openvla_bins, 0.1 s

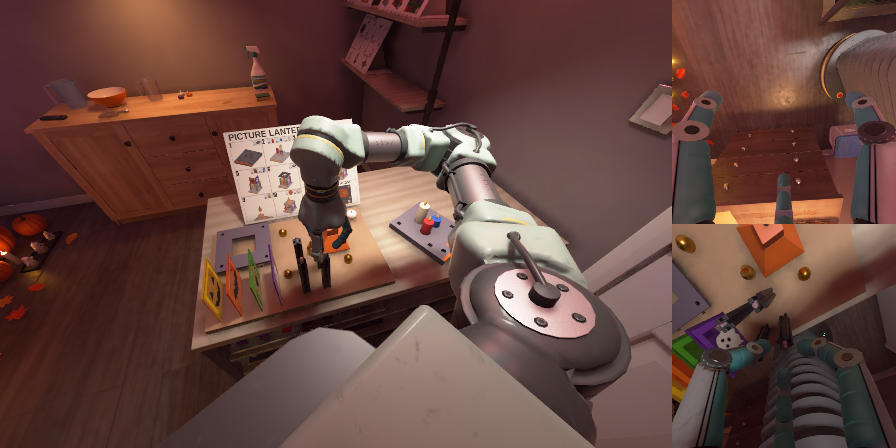R -26 49 543, -1 70 71, 72 50 -48, 36, tips 0 -26 147, 22 13 147, -23 13 147. L -567 395 139, 0 70 72, 76 -46 45, 142, tips 0 82 147, 71 -41 147, -71 -41 147. Base. Head -40 46. Camera 612, 0 -70 -72

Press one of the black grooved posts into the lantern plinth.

128 132 132 128 128 128 64 128 128 128 128 128 128 128 128 128 128 128 128 128 128 128 255 128 128 128 128 128 128 128 128 128 128 128 128 128 128
